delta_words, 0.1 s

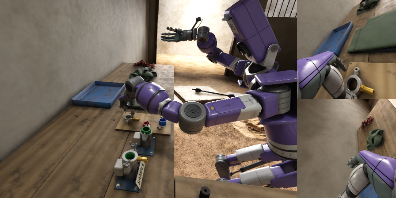R 107 67 1109, -98 -15 -12, -17 39 91, 96, tips 15 -12 123, 21 106 124, 4 106 125, -13 107 122. L -97 462 800, 0 100 0, 55 0 -84, 46, tips 15 -5 124, 15 -88 126, 6 -43 74, -10 -40 66. Base. Camera 520, 1 43 90, 100 -3 0

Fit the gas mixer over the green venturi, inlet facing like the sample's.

R right 0 L down 3 near 1 tipaway 0 open 1t500500500i500500500m500500500r500500499
